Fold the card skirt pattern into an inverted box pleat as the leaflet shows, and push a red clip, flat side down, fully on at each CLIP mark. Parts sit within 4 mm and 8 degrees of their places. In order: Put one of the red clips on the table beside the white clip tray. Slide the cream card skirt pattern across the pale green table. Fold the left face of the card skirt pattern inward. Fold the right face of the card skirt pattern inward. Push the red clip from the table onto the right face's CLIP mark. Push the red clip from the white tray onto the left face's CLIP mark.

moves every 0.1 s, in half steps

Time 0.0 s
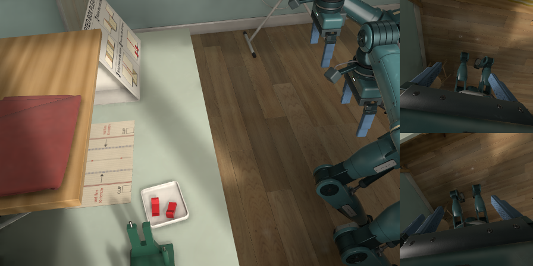C544 R576643470500600499499501600110e584624536 L584656416501600500499500600110e596635350

hold
R500496500 L500496500
R500484500e500484500 L500484500e500484500
R500468500e500466500 L500468500e500466500
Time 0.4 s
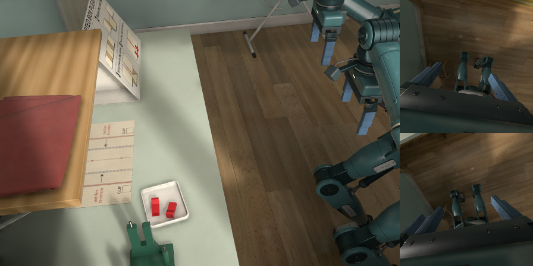C544 R576641470500600499499501600110e584622536 L584653416501600500499500600110e596634350

R500454500e500456500 L500454500e500456500
R500446500e501452497 L500446500e499452503
R500448500e501452497 L500448500e499452503
R500456500e500456500 L500454500e500456500
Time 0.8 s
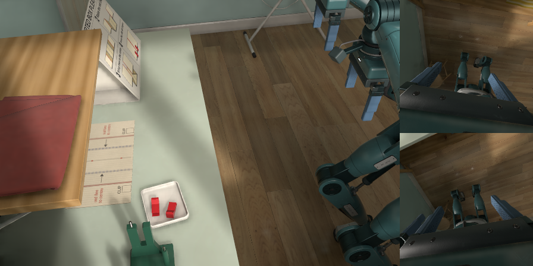C544 R576630470500600499499501600110e584612536 L584642416501600500499500600110e596624351

R500458500e500458500 L500458500e500458500
R500460500e500458500 L500460500e500458500
R500458500e500458500 L500458500e500458500
R500460500e500460500 L500460500e500458500
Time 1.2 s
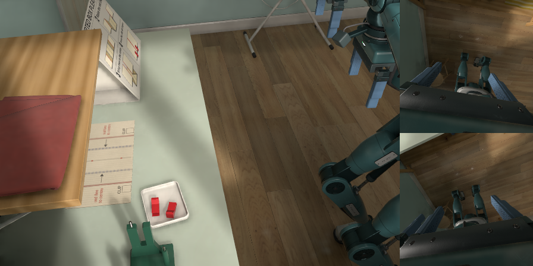C544 R576621470500600499499501600110e584603536 L584633416501600500499500600110e596614351

R500470500e499464503 L500470500e501464497
R500484500e497476504 L500484500e500476496
hold
hold
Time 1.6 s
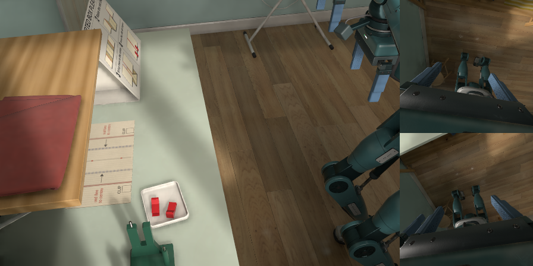C544 R576618470500600499499501600110e584598537 L584630416501600500499500600110e596609350

hold
hold
R487512498500500504460e506494506 L492516498501490502460e510498490
R473526497500500509500e511490512 L483538494502478503460e522498478
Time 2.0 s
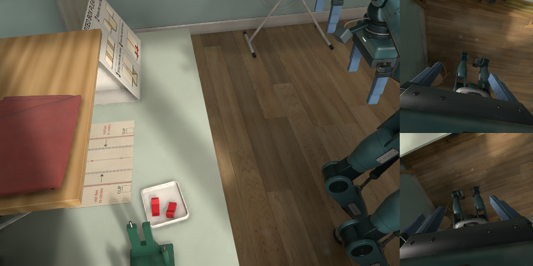C544 R574620470498600499499501600101e585597537 L583633416500600500494500600110e597609349

R457542497500500516500e514488517 L473560488501466506460e530498472
R444554495500502521500e514486517 L463576484501456506500e524512473
R438558496499502523500e510492513 L458582482501450506500e512526477
R438558496499500523500e500506509 L458584482499450507500e506532483
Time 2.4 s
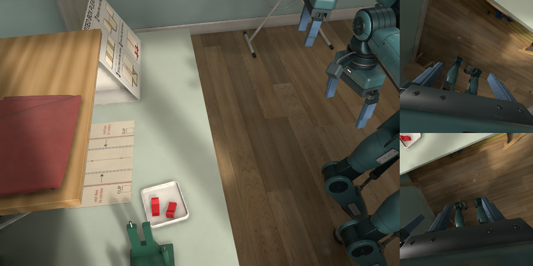C544 R562631469483599500500500600070e587595540 L575649412496600500461499592101e601612344

R438558496499500523500 L460582481497450506460
R440558495499502523500 L459580480496450505460
R439558493499502523500 L457580476496450505460
R439558493499500523500 L458580475494450506460
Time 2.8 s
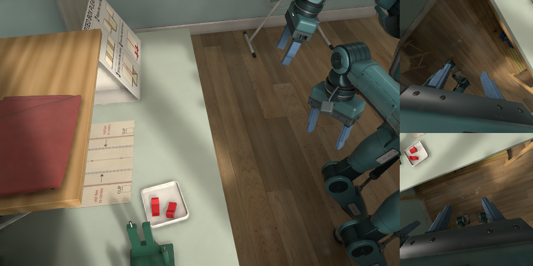C544 R548644467466594500501500600070e585600540 L566667407493600494430500571065e600619342

R439558493499500523500 L458580475493448504468
R441556494499500523500e484534495 L458578478493450504500
R440556495500502525500e483536494 L457580476491450505500
R441556494499502523500 L459576477491450505500
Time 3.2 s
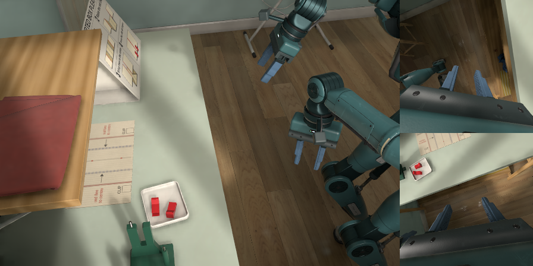C544 R535656466450587501502500600070e581607539 L557685402494599485408501540038e597626344

R453544494499500519500 L468562479493458504500
R466532496501500513500 L478544485495472503500
R483516498 L490524494497486504500
R496504500499500503500
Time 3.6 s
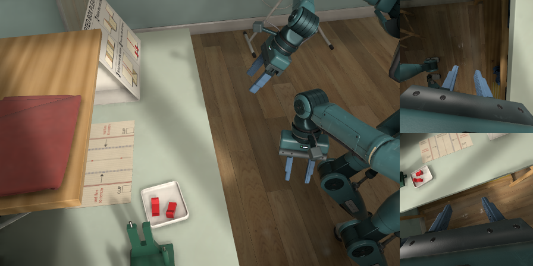C544 R529662466444583502502500600070e579611538 L553693400495598480403500522038e595630346

R500498500 L500500500500500500500
hold
hold
hold
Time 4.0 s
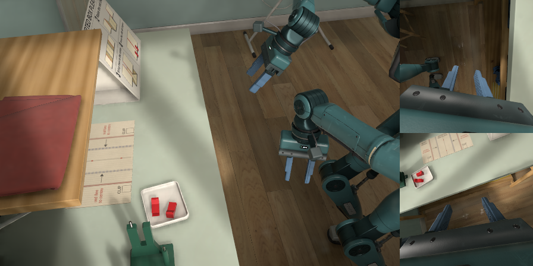C544 R529662466443582501502500600070e579611538 L553693399496598480403500523038e594630346

B506500501
B515499502
B527498504
B538498506
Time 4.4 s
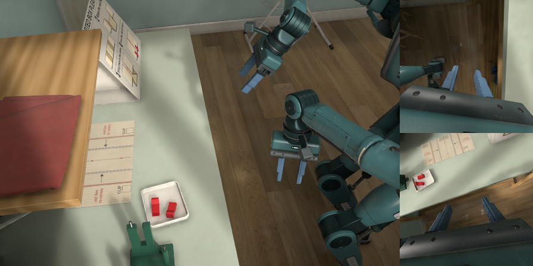C544 R521662465443582501501500600070e573611538 L546693399495598480402500522038e589630346

B547498507
B554497508
B560497509
B564497510
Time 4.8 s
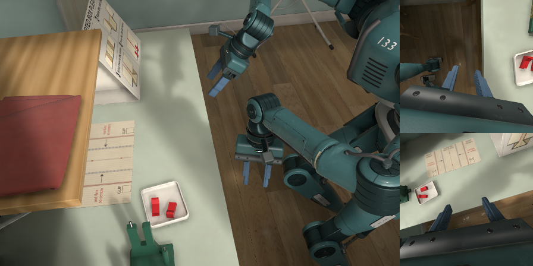C544 R496662462443582499499500600070e548611536 L523693397496598480402500519038e569630345

B566497511
B567496511
B565496510
B562497509
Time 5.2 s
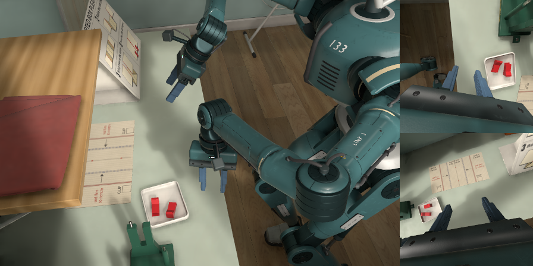C544 R467662458444583497496500600070e517611534 L496693394497598480401500516038e544630344

B557497509
B550497508
B541498507
B532499505
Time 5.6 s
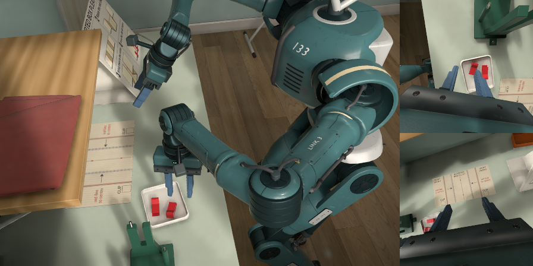C544 R447662455444583496493500600070e493611531 L477693391498598480401500514038e525630342

B521499503
B510499501
hold
hold
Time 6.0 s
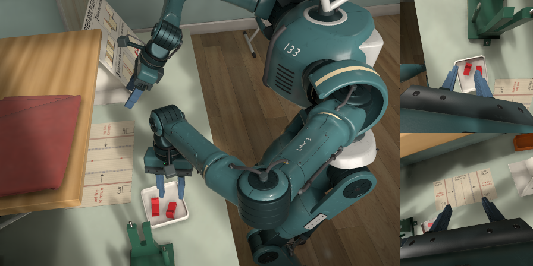C544 R443662454444582496493500600070e487611530 L473693390497598480401500514038e519630341

hold
hold
hold
hold
L496518509511502499500
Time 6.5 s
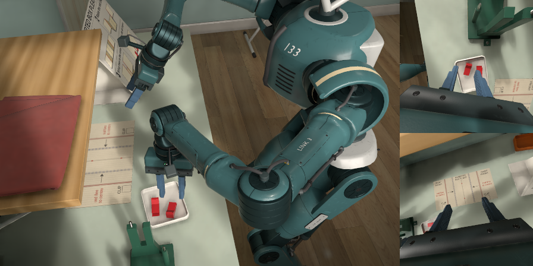C544 R443662454444582496493500600070e487611531 L474693390497598480401500514038e520630341

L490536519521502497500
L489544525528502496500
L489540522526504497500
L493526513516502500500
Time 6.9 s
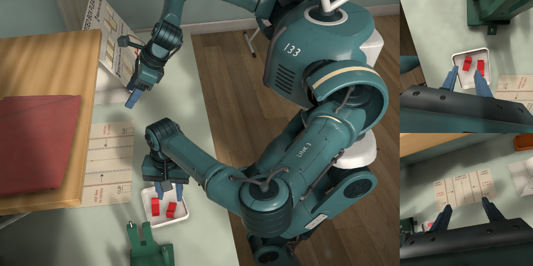C544 R443662454444582496493500600070e487611531 L471702395500600497401500516038e521635340

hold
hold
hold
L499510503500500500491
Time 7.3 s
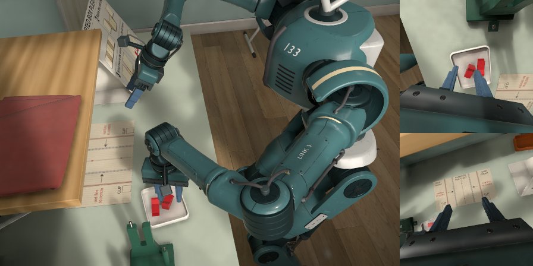C544 R443662454444582496493500600070e487611531 L471703395499600500401499516038e521636340

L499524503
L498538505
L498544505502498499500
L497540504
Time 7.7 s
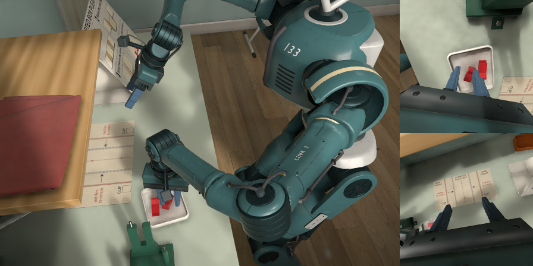C544 R443662454444582496493500600070e487611531 L471710396500600500401500515029e520639341

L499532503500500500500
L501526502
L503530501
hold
